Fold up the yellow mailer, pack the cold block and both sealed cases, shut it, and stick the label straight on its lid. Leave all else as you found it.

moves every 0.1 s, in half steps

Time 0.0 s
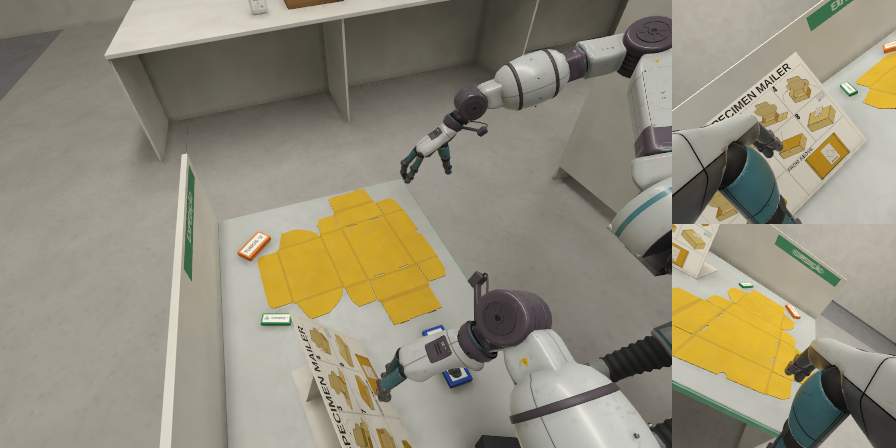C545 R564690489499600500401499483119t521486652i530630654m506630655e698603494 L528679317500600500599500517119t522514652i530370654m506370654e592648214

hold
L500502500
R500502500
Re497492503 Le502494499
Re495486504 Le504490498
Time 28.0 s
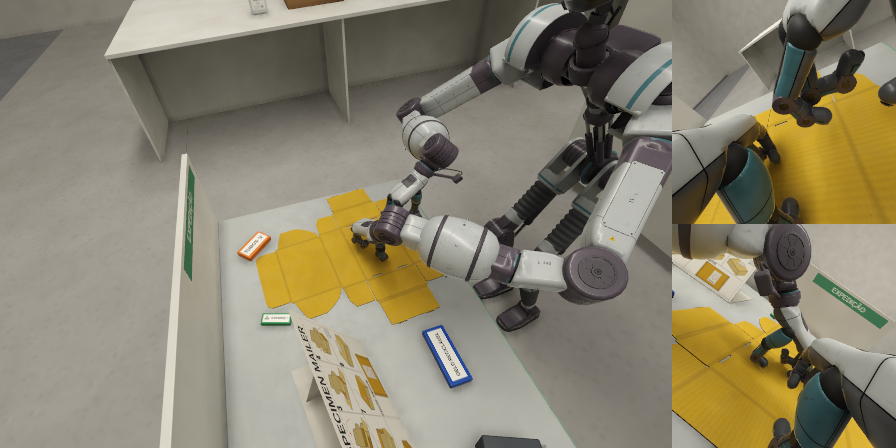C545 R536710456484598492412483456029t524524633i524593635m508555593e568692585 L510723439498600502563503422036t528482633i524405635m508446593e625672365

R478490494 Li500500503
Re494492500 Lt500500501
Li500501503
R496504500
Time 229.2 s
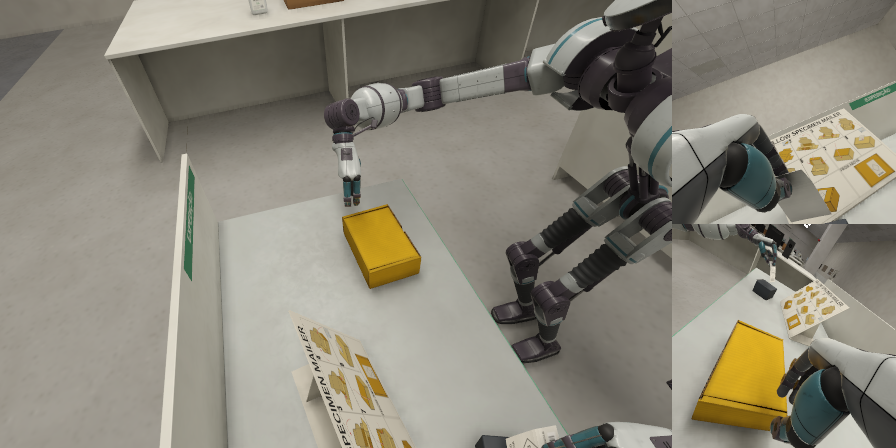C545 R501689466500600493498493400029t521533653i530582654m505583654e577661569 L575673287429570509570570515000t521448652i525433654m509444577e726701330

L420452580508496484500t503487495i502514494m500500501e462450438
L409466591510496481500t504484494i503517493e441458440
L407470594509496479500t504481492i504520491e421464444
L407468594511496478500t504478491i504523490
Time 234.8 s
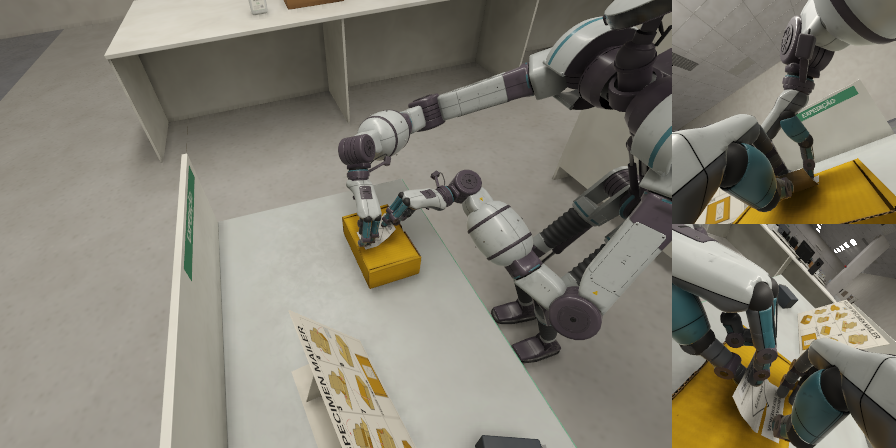C545 R507700433484598489519492402024t521536652i530581654m505581654e572670551 L526694439429567479557573538000t523448652i525433654m509444578e641721371

Rt500498501 Lt506485495i503516494
Rt501497501 Lt504488496i502513495
Lt502496499i501504499
Lt500501500i500499500
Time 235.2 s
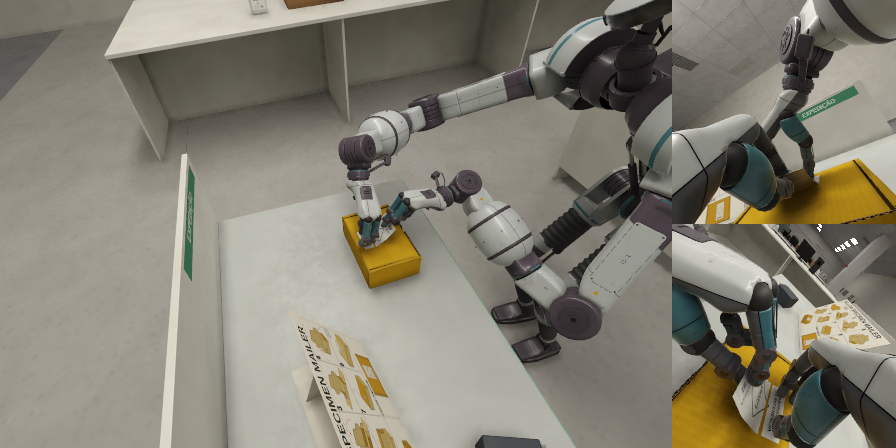C545 R507700433484598490519493402024t521536653i530581654m505581654e572670551 L526694439429567479557573538000t522448652i525432654m509444578e642722371

Li500499500
Rt502497501 Lt500501500
Rt502496502 Lt500501500i499499500
Lt500503500i499497500
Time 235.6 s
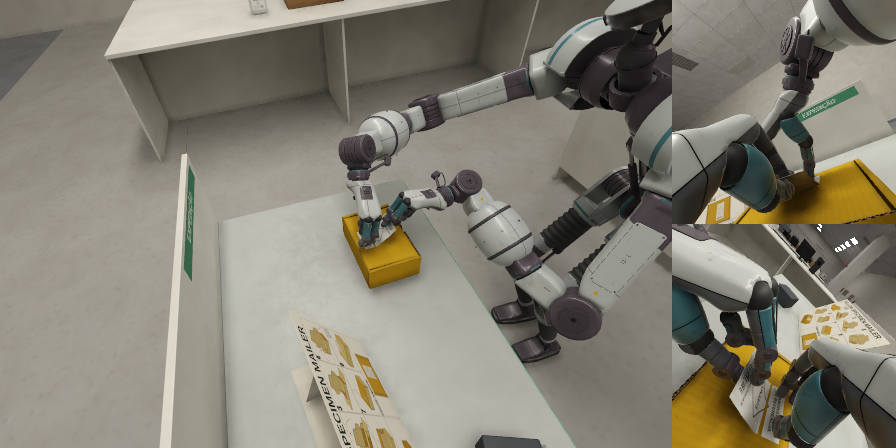C545 R507700433484598490519493402025t521536653i530581654m505581654e572670551 L527694439429567479557573538000t522451653i525431654m509444578e642722371

Lt501504499i500496500
Li500498500
hold
Rt502495501 L501500502
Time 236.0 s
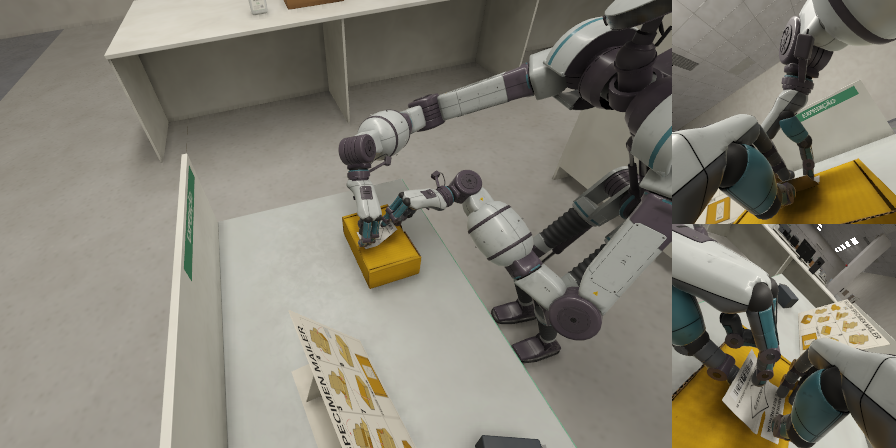C545 R507699433484598490519493402024t521536653i530581654m505581654e572670551 L526694439429567479557573538000t523455652i525428654m509444578e642722371

L510502503t499506500i499496500m500499504
L524504505t498506500i499497500m500502508
Rt502495501 L550500506t498510500i499493500m500504507e524510497
L573492498t497506500i499496501m500501505e537510485
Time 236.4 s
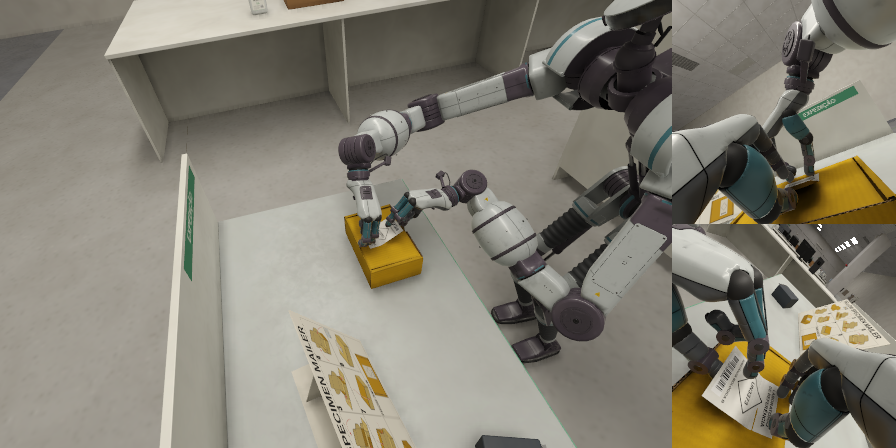C545 R508699432484598490519493402024t526537653i530581654m505581654e572669551 L532695440429567479557573538008t523463653i524423654m509447586e644723371

Rt497494501 L572484454t497509500i499494501m500498505e548500448
R501522502t498493501 L554480405t498505500m500498505e554484411
R516522507t498493501 L537480373t500504501i499494500m500500503e558468383
R535522512t499492501 L533478368t501499501i500498500m500500502e561456380
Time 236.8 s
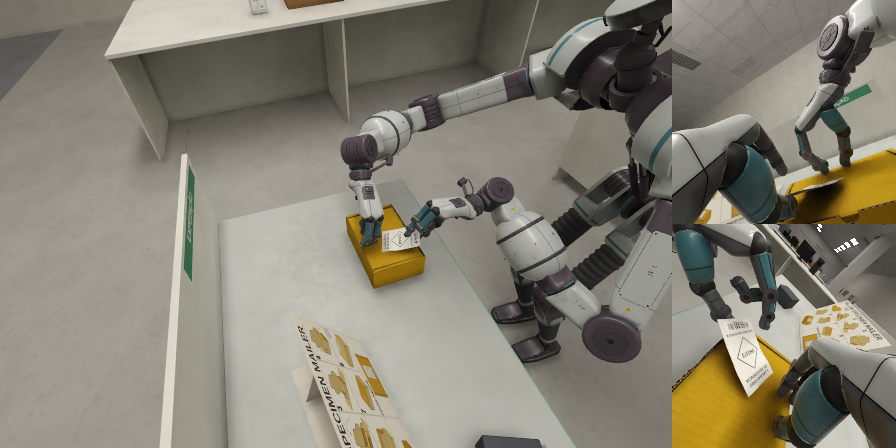C545 R510700433483598489520493402025t517536653i530581654m505581654e573670551 L544691421428567480557573538019t521470653i523417655m509445591e655720356

R548520517 L533478370t501501501i500495500m500501502e567446378
R556518521 L531476380t500504500i499493500e566440387
R556518521t510494502 L520484423t500508500i499491500e544458428
R555516519t512495502 L507494469
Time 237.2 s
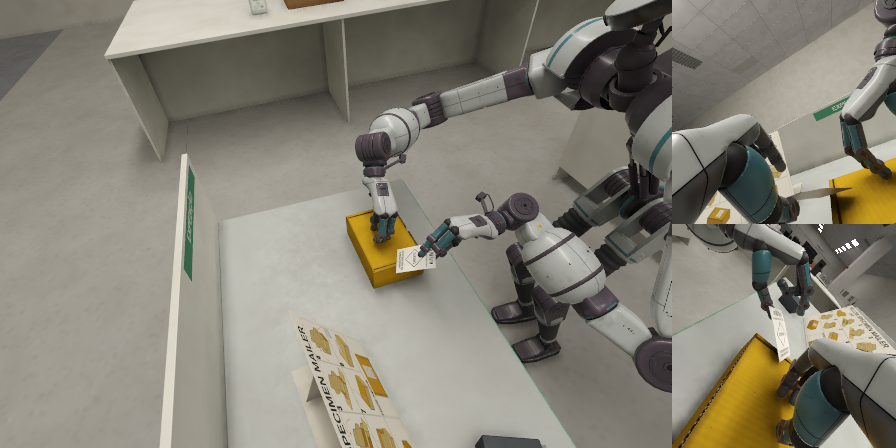C545 R520700436482598489520493402028t513532652i530581654m505581654e577672559 L550687402429567480557572538027t521475654i522409655m509446593e667709334

R553516519t513496502
R551512518498500494500t515497502
R535494512t514498502 L498500501
R517476504t514498502
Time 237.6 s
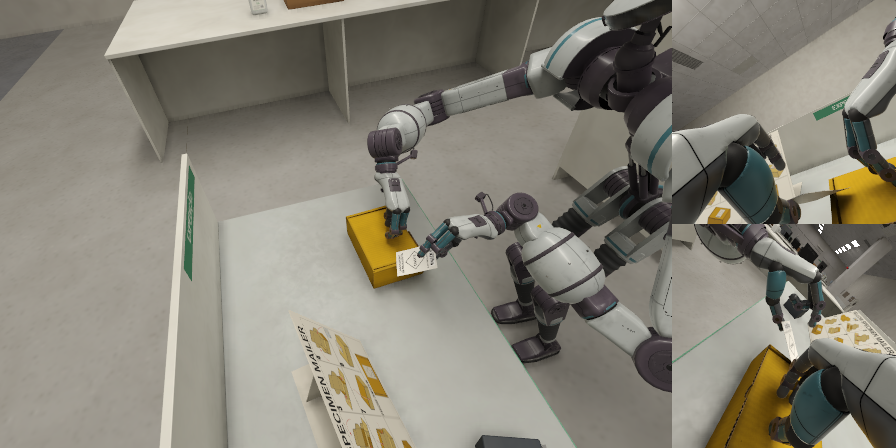C545 R528699439484598489520492402030t526530654i530581654m505581654e580673565 L549687402429567479557573538030t521477654i522407655m509446593e668710334

R503474501t508500501
Rt496504499
Rt492504498
R500500500
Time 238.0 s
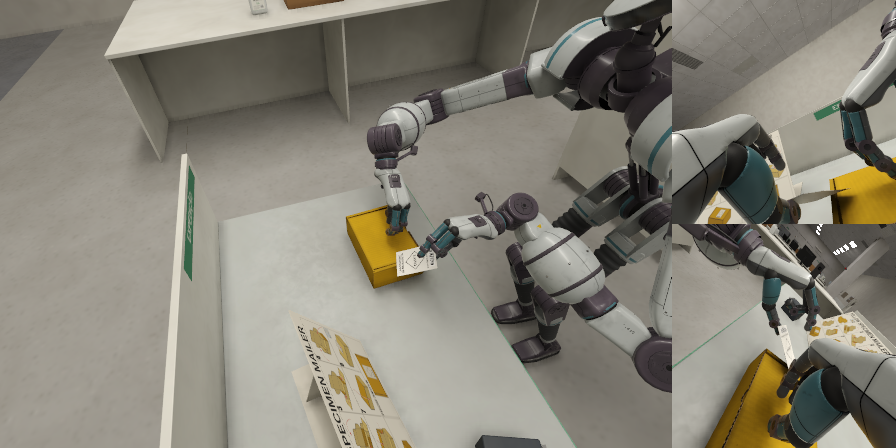C545 R528696439485598488520491402027t524534654i530581654m505581654e580672565 L549687402429567479557573538030t521477654i522407655m509446593e668710334

hold
Rt498501500
L500502500
R495490504 L500502500501502502500t500498500i500502500
R490472513501502497500 L502504499505510502500
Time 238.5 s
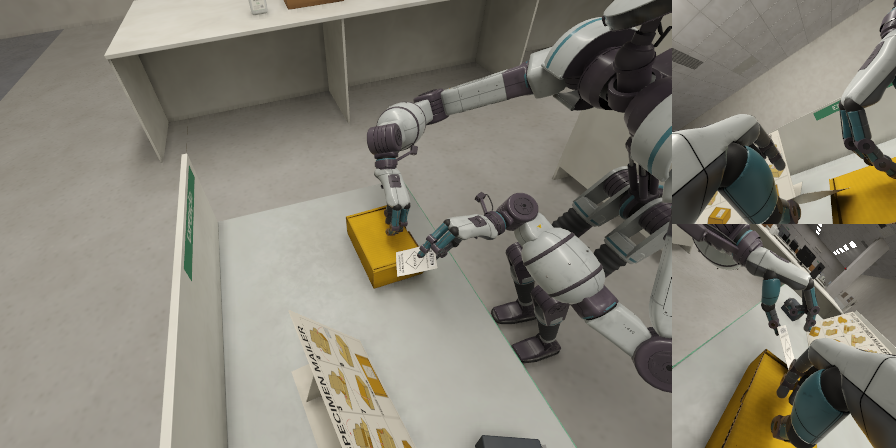C545 R528696439485598488520491402026t521535653i530581654m505581654e580672565 L549687402428567480557573538030t521477654i522408655m509446593e668710334

R477464524500506496500t500499500i500501500m500501500 L503506497510514503500t500495500i500504500
R465476536501508493500e495476515 L505506496512516502500t500492499i500507499m500500499
R456490546503510490500 L504506498510518503500t501484497i502514497m500500496
R453496549503510490500 L504506498510518504500t502475494i504524494
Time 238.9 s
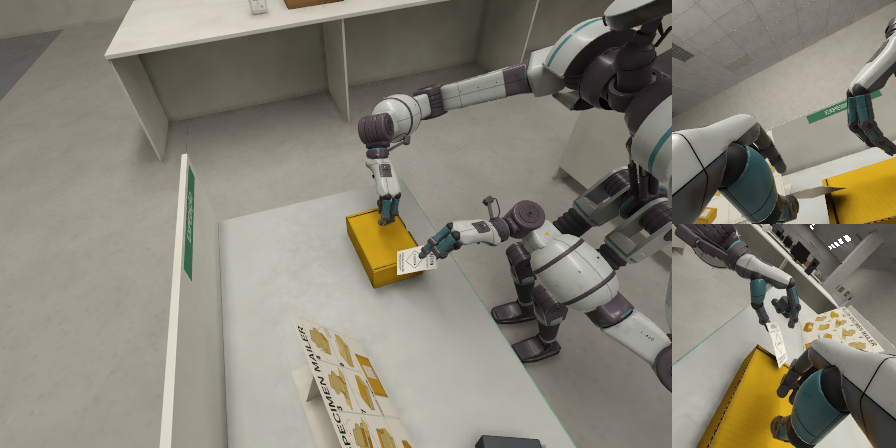C545 R522691446489599490515492401027t521534653i530582654m505582654e579667567 L550688402426567492560571536016t522468653i523416654m509446591e674705327

R453498549501512491500i500501500 L504506498510518504500t502478494i503521494m500500496
R455496549501512493500 L504506498512516504500t502481494i503517494m500500496e527464461
R455496549503510492500t500499500m500501500 L504504498510516503500t501489496m500500496
R455496549503510492500 L504504498510518503500t500493498i501506498m500500496
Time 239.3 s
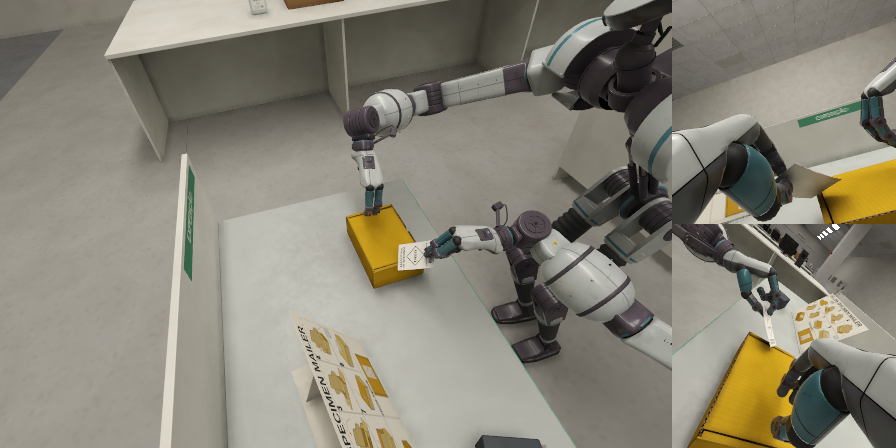C545 R513690456494599492507492401028t521534653i530583654m505582654e579665570 L550689402424565505562570534000t523449648i526433650m509446586e679698320

R452498547503512490500 L503506497512518504500t500492497i501509497m500500496
R453496549503512490500 L503508497512518504500t501485495i502516494m500500496
R466496538501508493500 L504506498510514503500t502484494i503518493m500500496
R482498520 L504504500t502483494i503518493m500499497
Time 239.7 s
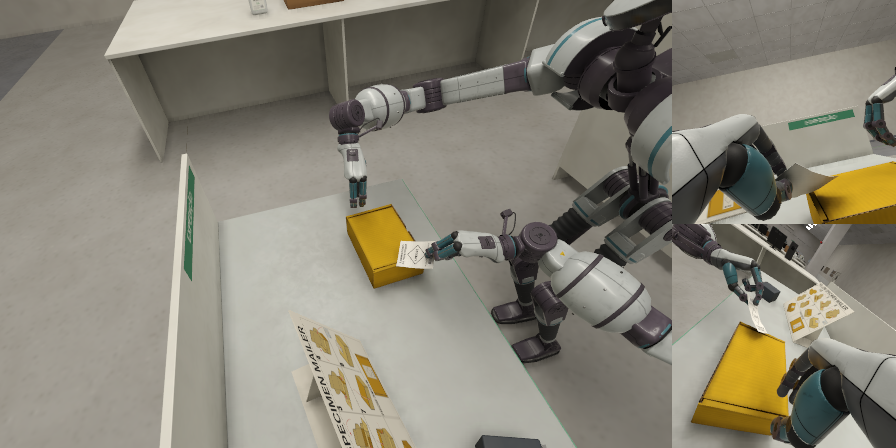C545 R504689465500600493499493400029t521533653i530583654m505583654e578663570 L551690402424562518565569532000t523448649i525433651m509445581e685692314

Lt502482493i504519492m500499498
Lt502484494i503517493
Lt500488496i500514495
Lt502493498i495508497
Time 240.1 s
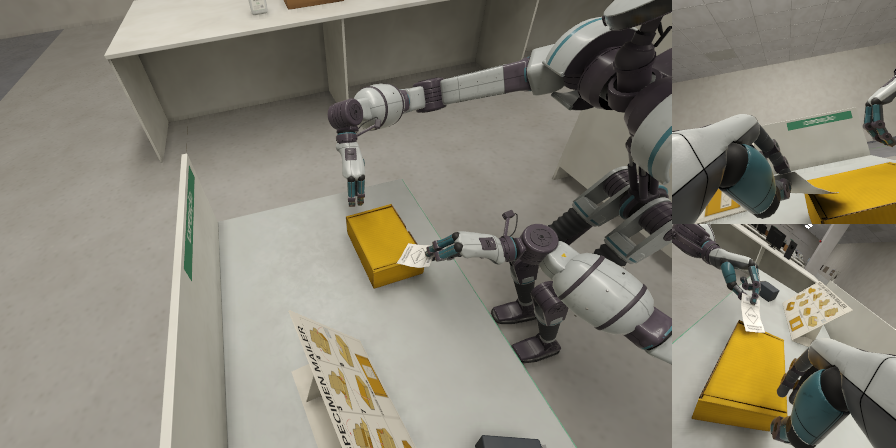C545 R504689466500600493499493400029t521533653i530583654m505583654e578663570 L552690403424562520565569532000t519447649i527435651m509444579e686691313

Lt505497500i499504499
L498498501t507502501i500499500m500499499
L493478503t506504502i499496501
L487458505t505505502i499495502m500500501
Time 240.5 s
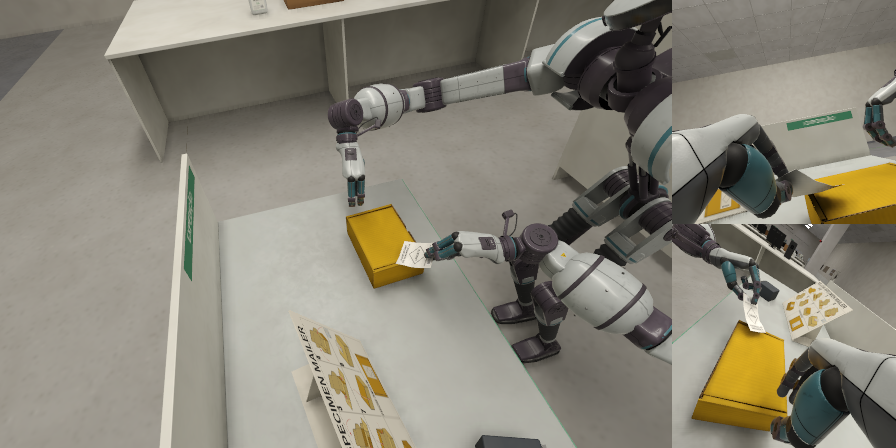C545 R504689466500600493499493400029t521533653i530583654m505583654e578663570 L551689403424562520565569532000t523451651i525433652m509444578e685691314

L479446511499496498500t501505502i499495502m500501503e449504508
L470448517497490499500t497508502i499494502m500502510e432520523
L457460528495482498500t496507502
L449474540492474497500t496506501
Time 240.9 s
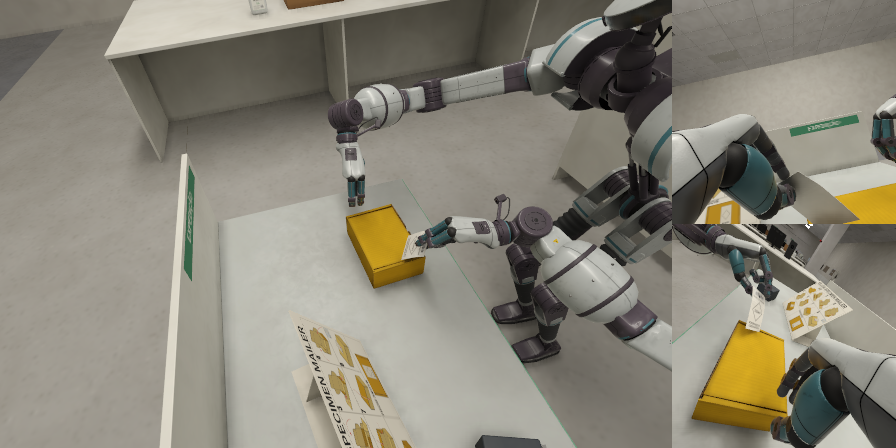C545 R504689465500600493499493400029t521533653i530583654m505583654e578663570 L545679406424563514563569535002t522458653i524426655m509446587e672696319

L448486547491470495500t498504501m499500503
L450490548491470495500m499500503e394566616
L453494549491470495500t500501500e398552617
L457494548492468497500m500500503e404542619
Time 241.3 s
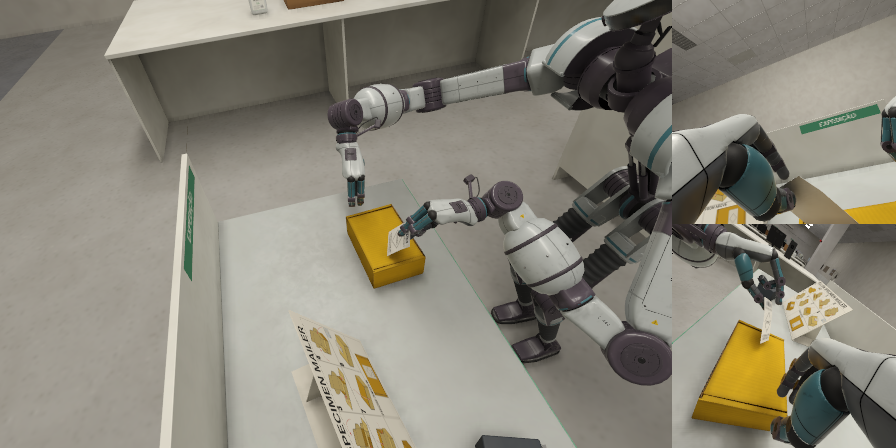C545 R504689466500600493499493400029t521533653i530583654m505583654e578663570 L535677414425566495558569543006t520462654i524425655m508446590e651709341

L460498551492468497500t501499499e410534619
L463500552491468495500t501498499m500500502e416522616
L464504554491468495500e423514613
L465504553491470495500t501498500e431508612
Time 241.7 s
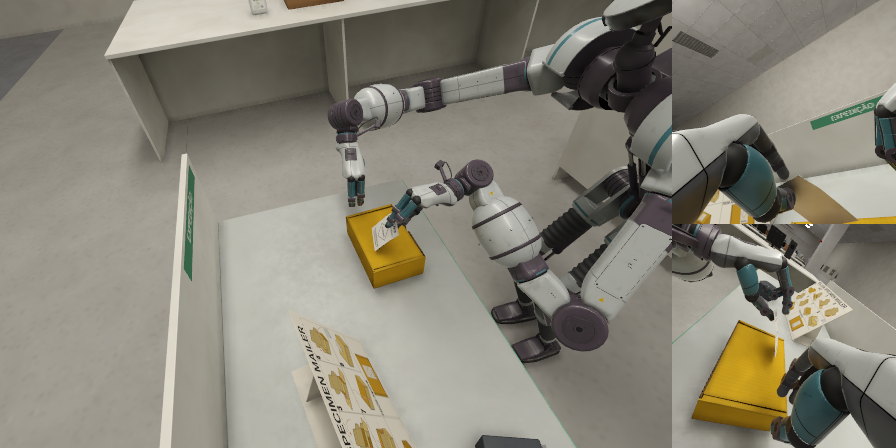C545 R504689466500600493499493400029t521533653i530583654m505583654e578663570 L527676423430567476549570552004t521460653i524425655m508446593e634714364

L467504552491470495500e446514621
L467504552491470495500e458516631
L468506554491468495500
L468506550492470497500
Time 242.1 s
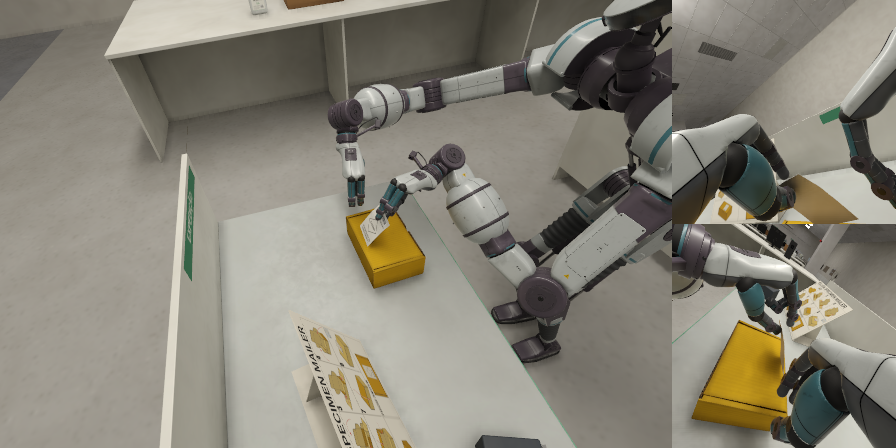C545 R504689466500600493499493400029t521533653i530583654m505583654e578663570 L521677433440568458540571557003t521459653i524425655m508446593e623716388

L480502532493482499500
L492502512
hold
hold
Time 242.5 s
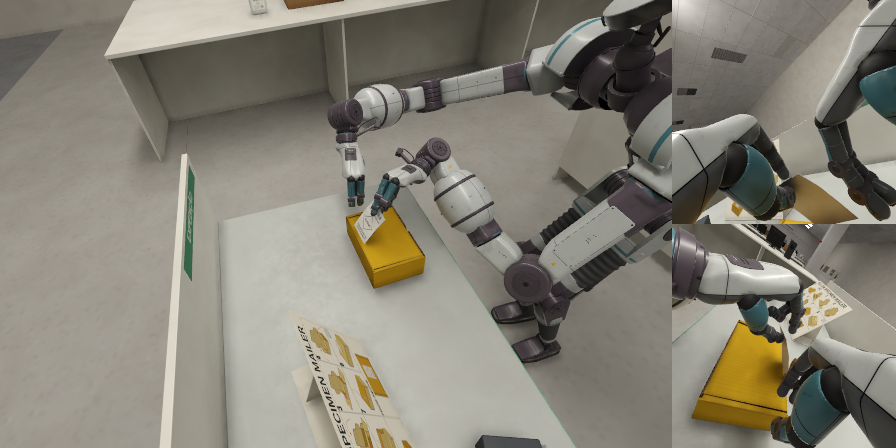C545 R504689466500600493499493400029t521533653i530583654m505583654e578663570 L518678436444567451536573558003t522459653i524425655m508446593e619715396

hold
hold
hold
hold
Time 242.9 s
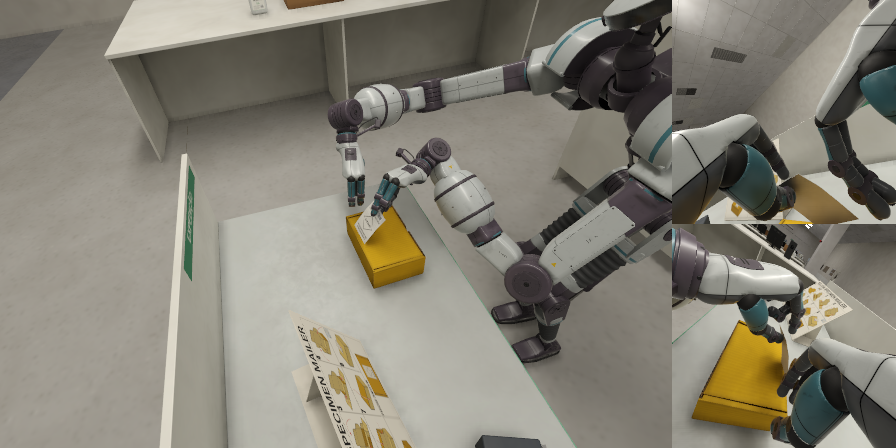C545 R504689466500600493499493400029t521533653i530583654m505583654e578663570 L518678436444567452536573558003t522459653i524425655m508446593e619715396

L503500501493502499500
L506502504484504498500
L507504506480504498500
L507504506480504498500
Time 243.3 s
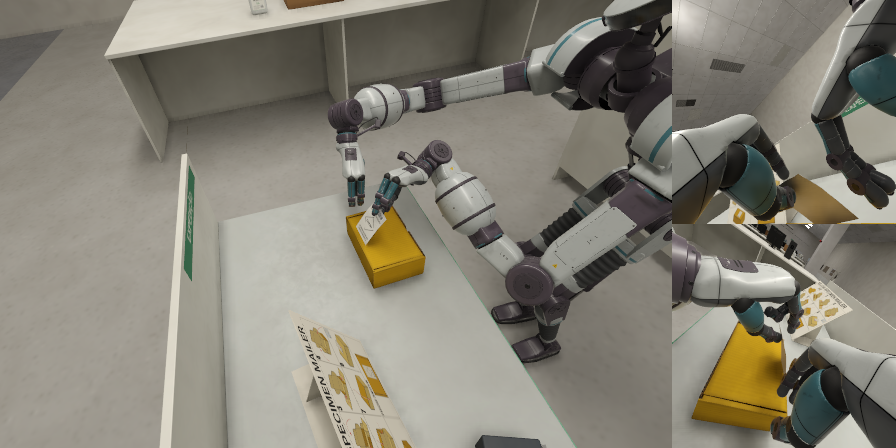C545 R504689466500600493499493400029t521533653i530583654m505583654e578663570 L519678437444563447538577551003t522459653i524425655m508446593e620715393

L507502506480506498500
L509504505480506499500e498494473
L515514505484502504500t499500501e505498476
L520524507491500510500
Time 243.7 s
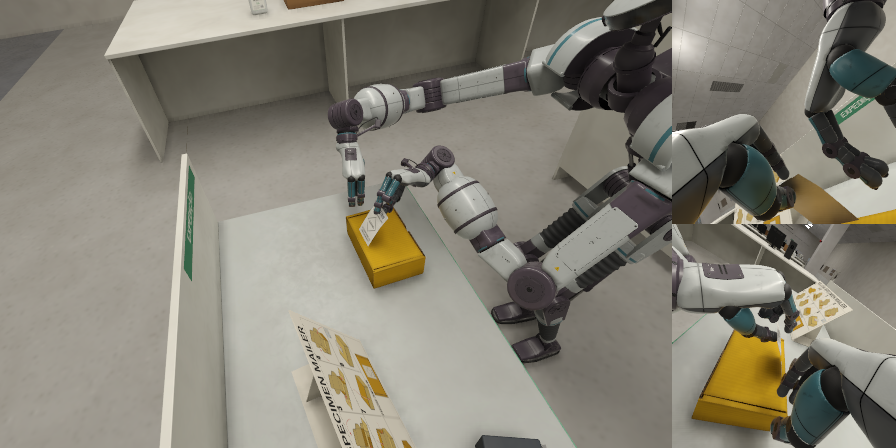C545 R504689466500600493499493400029t521533653i530583654m505583654e578663570 L521679438442556441539583539003t521459653i524425655m508446593e620714389

L528534510494500513500
L534540510497500514500e545532499
L534544510496500512500e558540511
L530544509497500510500e551534509
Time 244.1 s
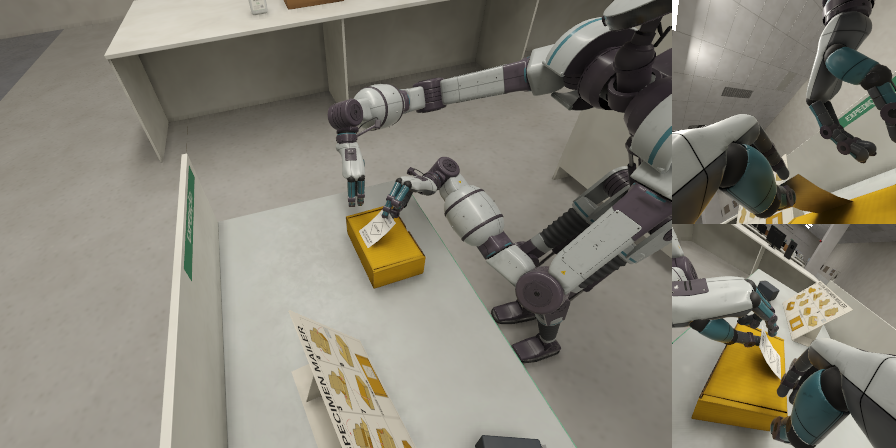C545 R504689466500600493499493400029t521533653i530583654m505583654e578663570 L527686440437548439532587537003t521459654i524425655m508446593e628719389

L520538507499500507500t501500499
L510522503499500503500
hold
hold
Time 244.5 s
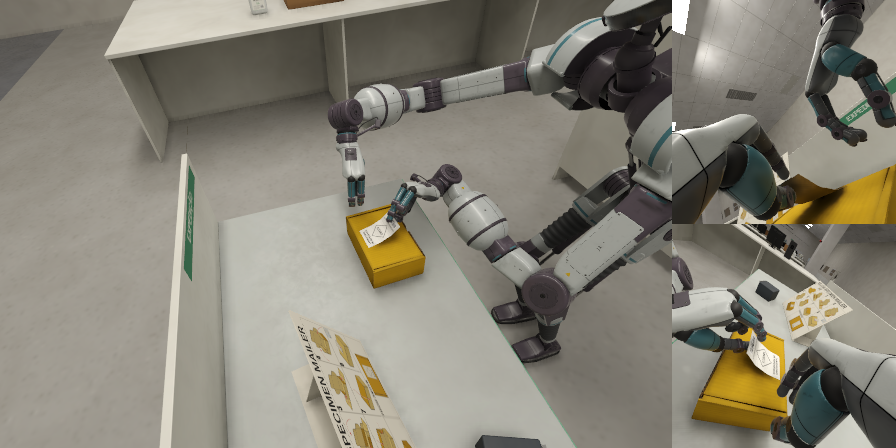C545 R504689466500600493499493400029t521533653i530583654m505583654e578663570 L530691440436546439529589536003t521459653i524425655m508446593e632722389

hold
hold
L498496501
L497494499
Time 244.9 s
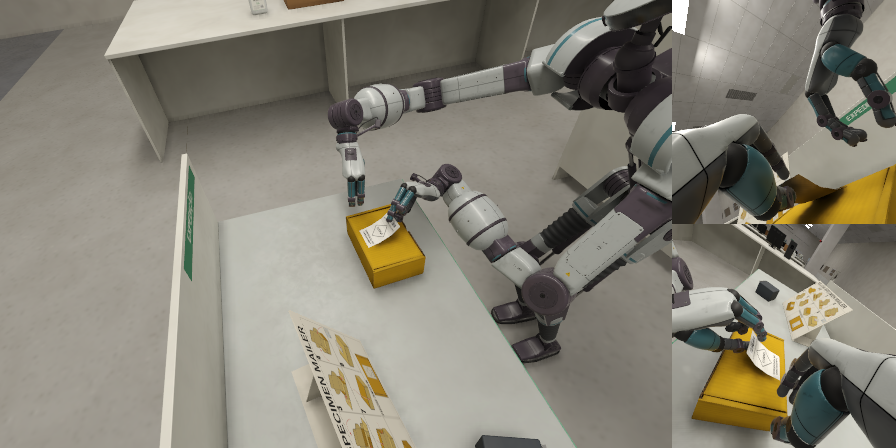C545 R504689466500600493499493400029t521533653i530583654m505583654e578663570 L530691440436546439529589536003t521459653i524425655m508446593e632722389

L503506501
L507522501
L508522503
hold
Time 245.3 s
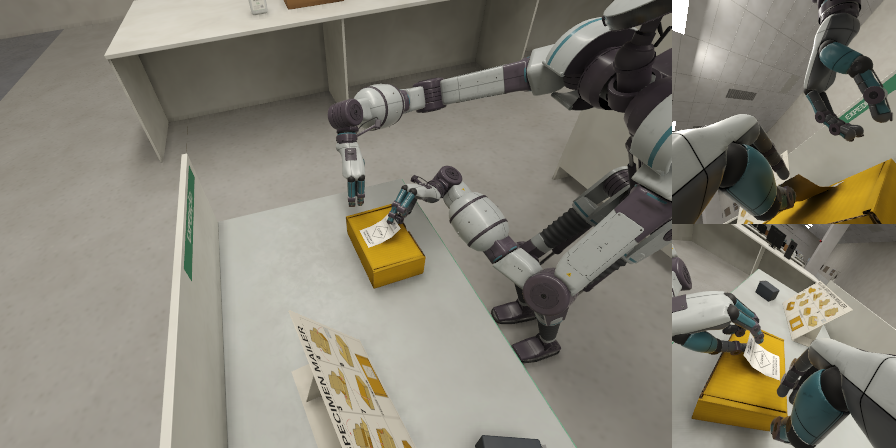C545 R504689466500600493499493400029t521533653i530583654m505583654e578663570 L530693441436546439529589536003t522459653i524425655m508446593e634723389

hold
hold
R513508447499490507500m500499500
R524516393496480517500t500501500i500499500
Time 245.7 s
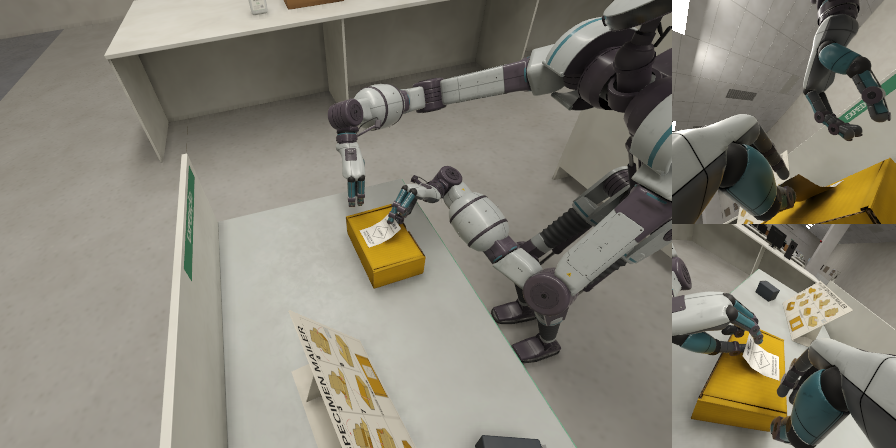C545 R504689463498600493500493400029t521533653i530583654m505583654e578663569 L530693441436546439529589536003t522459653i524425655m508446593e634723390

R533522359496474521500t501504500
R530522367496476521500t500501500e477522432
R525536401498482516500
R513546443497490510500t500499500
